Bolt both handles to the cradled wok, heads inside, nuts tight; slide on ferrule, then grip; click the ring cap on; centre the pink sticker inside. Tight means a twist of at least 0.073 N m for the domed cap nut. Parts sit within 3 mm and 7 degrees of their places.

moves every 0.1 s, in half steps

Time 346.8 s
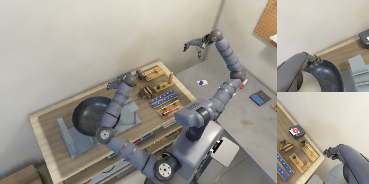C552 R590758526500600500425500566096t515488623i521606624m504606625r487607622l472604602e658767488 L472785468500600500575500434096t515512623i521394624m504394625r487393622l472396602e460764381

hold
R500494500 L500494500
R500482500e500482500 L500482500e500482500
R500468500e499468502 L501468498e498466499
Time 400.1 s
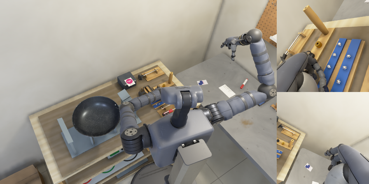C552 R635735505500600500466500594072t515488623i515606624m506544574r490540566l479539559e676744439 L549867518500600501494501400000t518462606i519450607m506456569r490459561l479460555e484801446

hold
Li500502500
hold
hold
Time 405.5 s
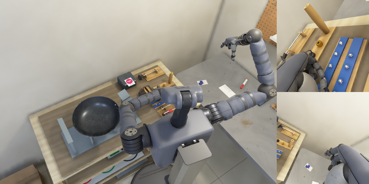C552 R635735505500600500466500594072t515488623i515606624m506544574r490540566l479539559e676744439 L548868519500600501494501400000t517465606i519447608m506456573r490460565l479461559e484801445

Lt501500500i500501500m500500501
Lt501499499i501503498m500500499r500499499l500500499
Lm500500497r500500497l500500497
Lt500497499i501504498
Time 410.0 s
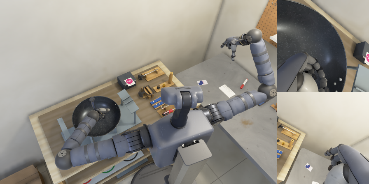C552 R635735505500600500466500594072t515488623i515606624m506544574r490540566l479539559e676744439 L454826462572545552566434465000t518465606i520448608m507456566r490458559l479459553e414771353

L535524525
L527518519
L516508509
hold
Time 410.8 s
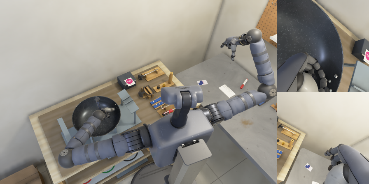C552 R635735505500600500466500594072t515488623i515606624m506544574r490540566l479539559e676744439 L460831466572545553566434465000t518465606i520448608m507456566r490458559l479459553e415780358

L511510509498498499500
L509508509
L506504507
L505502504
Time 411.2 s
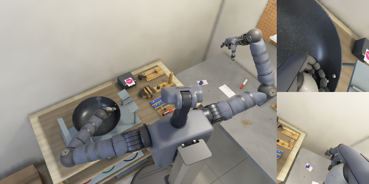C552 R635735505500600500466500594072t515488623i515606624m506544574r490540566l479539559e676744439 L462832468572545553566434466000t518465606i520448608m507456566r490458559l479459553e415784360

L504500502
L504500502
hold
L500502500
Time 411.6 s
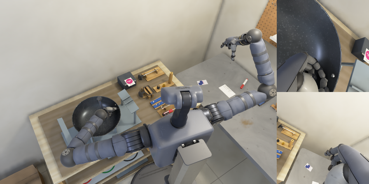C552 R635735505500600500466500594072t515488623i515606624m506544574r490540566l479539559e676744439 L463832469572545553567434466000t518465606i520448608m507456566r490458559l479459553e415784360

hold
L498504499
hold
Lt500495498i500503499
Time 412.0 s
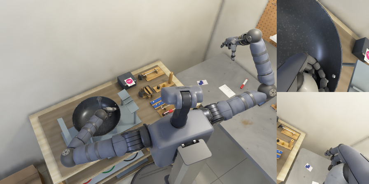C552 R635735505500600500466500594072t515488623i515606624m506544574r490540566l479539559e676744439 L463833468572545553567434466000t518465606i520448608m507456566r490458559l479459553e415784360

L503500499
L503498499
L502498501
hold
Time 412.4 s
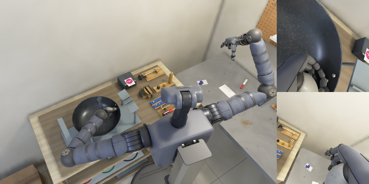C552 R635735505500600500466500594072t515488623i515606624m506544574r490540566l479539559e676744439 L463833468572545553567434466000t517464607i519448608m507456566r490458559l479459553e415785360

L501498503
hold
hold
L500502500
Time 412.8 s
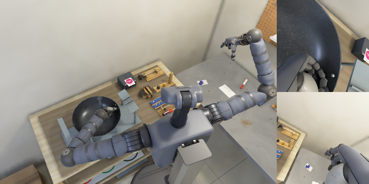C552 R635735505500600500466500594072t515488623i515606624m506544574r490540566l479539559e676744439 L463833469572545553567434466000t517464607i519448608m507456566r490458559l479459553e415785361

hold
hold
Lt501495497i501504498
hold
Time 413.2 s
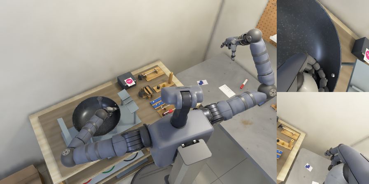C552 R635735505500600500466500594072t515488623i515606624m506544574r490540566l479539559e676744439 L463833469572545553566434466000t517464606i519449608m507456566r490458559l479459553e415785361

hold
L500500500
hold
hold
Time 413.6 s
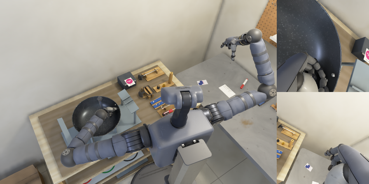C552 R635735505500600500466500594072t515488623i515606624m506544574r490540566l479539559e676744439 L463833469572545553567434466000t517464606i520449608m507456566r490458559l479459553e415785361

hold
L502502501
L504502502
L504502502t501497499i500502499
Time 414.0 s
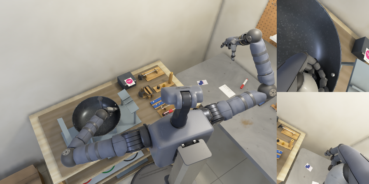C552 R635735505500600500466500594072t515488623i515606624m506544574r490540566l479539559e676744439 L464833469572545553566434466000t517464606i519449608m507456566r490458559l479459553e416785361

L503502503m500500501r500500501l500500501
L503502503
Li501503498m500500502
L502500501
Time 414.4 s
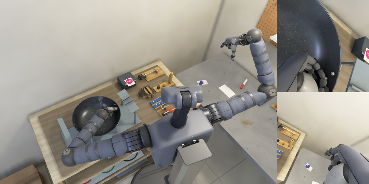C552 R635735505500600500466500594072t515488623i515606624m506544574r490540566l479539559e676744439 L464834469572545553567434466000t518463606i520449608m507456567r490458560l478459554e416786361

Lt501497498
hold
Lm500500499
Lt500497499
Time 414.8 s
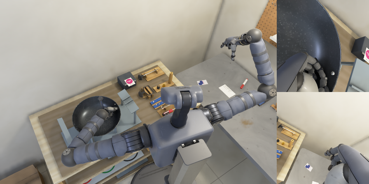C552 R634735505500600500466500594072t515488623i515606624m506544574r490540566l479539559e676744439 L464834469572545553567434466000t518463606i520449608m507456567r490458560l478459554e416787362

Lt500499500i500501500m500500499
Lt500501500i500499500m500500501
Lt500503500i500498500
Lt500504500i500496500
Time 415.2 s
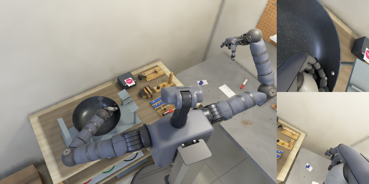C552 R635735505500600500466500594072t515488623i515606624m506544574r490540566l479539559e676744439 L464834469572545553566434466000t518465606i520447608m507456568r490458560l478459554e416787362

Lt500505500i500495500
Li499492500m500501503r500500502l500501502
Lt500501500m500501504r500502503l501502503
Lt500499500i498496499m500500505r500502504
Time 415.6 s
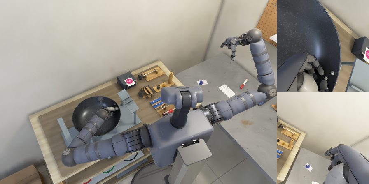C552 R635735505500600500466500594072t515488623i515606624m506544574r490540566l479539559e676744439 L464834469572545553566434466006t518469606i519439608m507457571r490460562l479461556e416787362

Ll501501503
Lr500500502l500500502
Lr500500502
Ll500500501
Lr500499501
Lm500500501
Lt500503500i500498500
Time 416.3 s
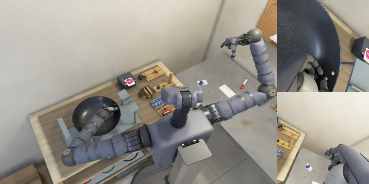C552 R635735505500600500466500594072t515488623i515606624m506544574r490540566l479539559e676744439 L464834469572545553567434466005t518468606i518438608m507456574r490460566l479461559e416787362

L495498496
L490492493
L481474489
L476454485502502501500
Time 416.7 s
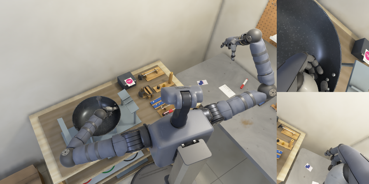C552 R634735505500600500466500594072t515488623i515606624m506544574r490540566l479539559e676744439 L461830468572545553567434466009t518470606i518436608m507456574r490460566l479461559e415783360

L485436489502508505500
L502426501504518511500
L534430526511532520500e496510533
L565442547514546528500e500546572
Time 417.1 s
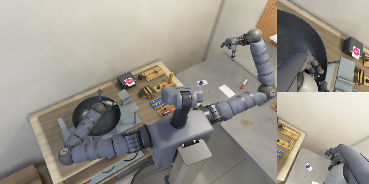C552 R635735505500600500466500594072t515488623i515606624m506544574r490540566l479539559e676744439 L465815470575551543566444450009t518470606i518436608m507456574r490460566l479461559e414778360

L580452556514552533500e507558602
L584462557514552533500
L587490559508552532500
L594520560501554531500
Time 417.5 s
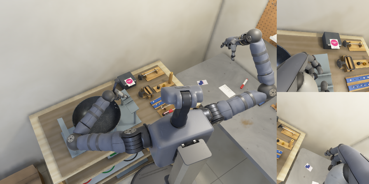C552 R635735505500600500466500594072t515488623i515606624m506544574r490540566l479539559e676744439 L484811481573567516552463423009t518470606i518436608m507456574r490460566l479461559e417790385

L597540561499554532500
L597550561499554532500
L600552560503552532500
L601552559506552531500e572504609
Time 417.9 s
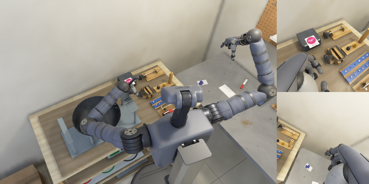C552 R635735505500600500466500594072t515488623i515606624m506544574r490540566l479539559e676744439 L505822494556582490524472407009t518470606i518436608m507456574r490460566l479461559e430796413

L601552559510554531500e577496601
L601550559513554530500
L602552557516552527500
L602554557519552526500
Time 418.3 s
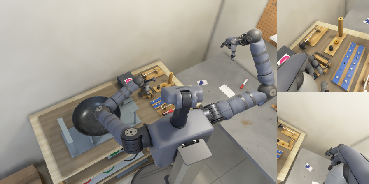C552 R635735505500600500466500594072t515488623i515606624m506544574r490540566l479539559e676744439 L526834506529594480489482402009t518470606i518436608m507456574r490460566l479461559e448796434

L600554556522552525500
L601552554525552522500
L600554551527554519500e599496543
L596556550528552517500e594484536
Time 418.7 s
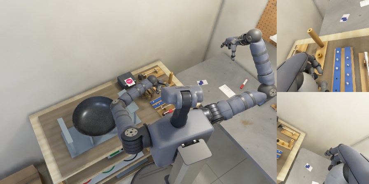C552 R635735505500600500466500594072t515488623i515606624m506544574r490540566l479539559e676744439 L547846518506599489453494412009t518470606i518436608m507456574r490460566l479461559e471795446

L575556543524540511500e583492524
L552558530517528506500e567508508
L526552516510514502500
L506538505504504500500
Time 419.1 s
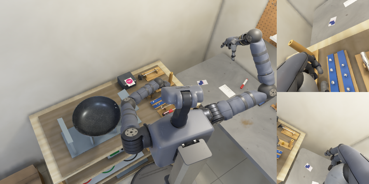C552 R635735505500600500466500594072t515488623i515606624m506544574r490540566l479539559e676744439 L556857524499600499438499422009t518470606i518436608m507456574r490459566l479461559e486795449

L498520499
hold
L498502499
hold
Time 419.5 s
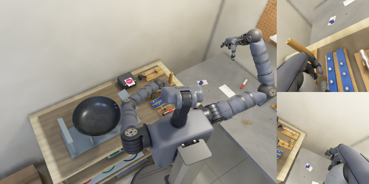C552 R635735505500600500466500594072t515488623i515606624m506544574r490540566l479539559e676744439 L556859524500600500438500422009t518470606i518436608m507456574r490460566l479461559e487796448

L500502500
L500514500
L501526498
L499534497
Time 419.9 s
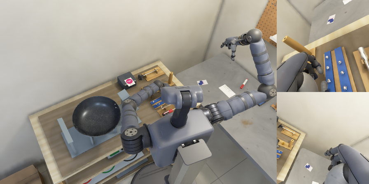C552 R635735505500600500466500594072t515488623i515606624m506544574r490540566l479539559e676744439 L556863524500600500438500422009t518470606i518436608m507456574r490459566l479461559e488798448

L501536498
L501526498
L500512500
L500506500
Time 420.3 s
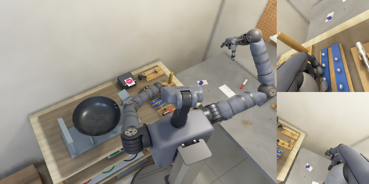C552 R635735505500600500466500594072t515488623i515606624m506544574r490540566l479539559e676744439 L556868524500600500438500422009t518470606i518436608m507456574r490460566l479461559e490800447

hold
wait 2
Lt500495500i500505500
hold
Li500505500
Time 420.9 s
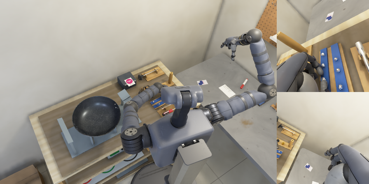C552 R635735505500600500466500594072t515488623i515606624m506544574r490540566l479539559e676744439 L556868524500600500438500422004t518467606i518440608m507456574r490459566l479461559e490800447

Lt500498500i501505500
Li501505500
Lt500504500i501505500
Lt500504500i500505500
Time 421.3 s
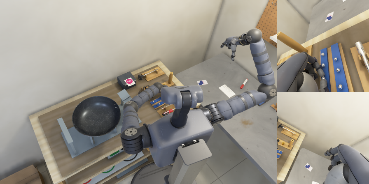C552 R635735505500600500466500594072t515488623i515606624m506544574r490540566l479539559e676744439 L556868524500600500438500422000t517466606i519445608m507456574r490459566l479461559e490800447

Lt500499499i500501499m500500499
Lt500496499i500501499m500500497r500500498l500499498
Lt500495499r500500497l500500497
Lm500500497
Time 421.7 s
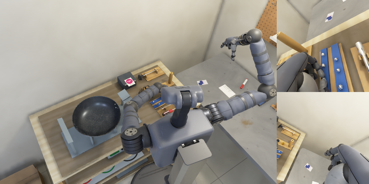C552 R635735505500600500466500594072t515488623i515606624m506544574r490540566l479539559e676744439 L556868524500600500438500422000t517465606i519447607m507456572r490459564l479461557e490800447

L498500499i500502499m500500497r500500497l500499498
Lm500500497
Lm500500497r499499498l500499498
hold
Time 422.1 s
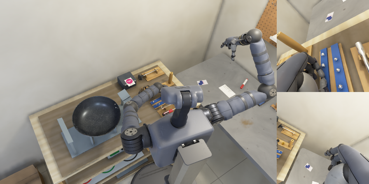C552 R635735505500600500466500594072t515488623i515606624m506544574r490540566l479539559e676744439 L556868524500600500438500422000t517465606i519447608m507456568r490459561l478460555e490800447

hold
Lt501497499i501504498m500500499r500499499
L500498500r500499498
L500496500l501499499
L500496500t500496499
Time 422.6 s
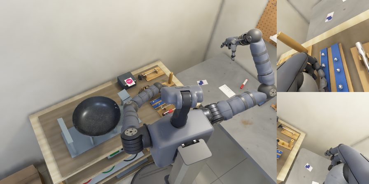C552 R635735505500600500466500594072t515488623i515606624m506544574r490540566l479539559e676744439 L556867524500600500438500422000t518465606i519447608m507456567r490458559l478460554e490800447

Lm500500499
hold
Lt500497499
hold
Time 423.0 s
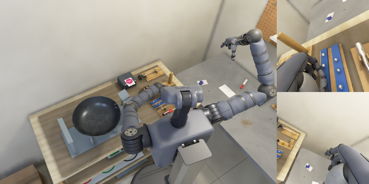C552 R635735505500600500466500594072t515488623i515606624m506544574r490540566l479539559e676744439 L556867524500600500438500422000t518464606i519447608m507456566r490458559l479459553e490800447

Lt500499500i500502499
Lm500500501r500501501l500501501
hold
L497496501m499500502
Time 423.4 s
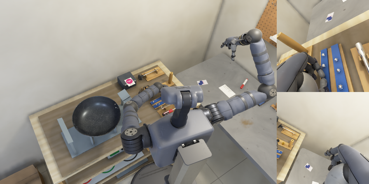C552 R635735505500600500466500594072t515488623i515606624m506544574r490540566l479539559e676744439 L556867524500600500438500422000t518464606i519447608m507456567r490459560l478460554e490800447

L497492501
L500488500
L501480498
L499458497t500498499i501503498r500500501
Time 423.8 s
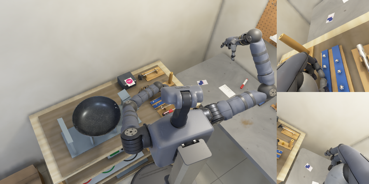C552 R635735505500600500466500594072t515488623i515606624m506544574r490540566l479539559e676744439 L556865524500600500438500422000t518464606i519447608m506456568r490459560l478460554e489799447

L493436497498496499500
L471428482493484497500e444468508
L444428468485470495500e423468500
L425430457478460495500i500503498e416472493
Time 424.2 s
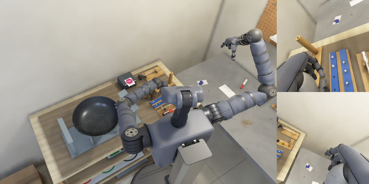C552 R635735505500600500466500594072t515488623i515606624m506544574r490540566l479539559e676744439 L550850520502600495448497415000t518464606i520448608m506456568r490459561l478460554e477793448

L418432452474454495500t500497499r500500499e417476485
L413436450473450492500i501504498m500500499e416478477
L411438449474450490500m500500498r500499498l500499499e416478471
L407442447473450486500t500497499e416484462
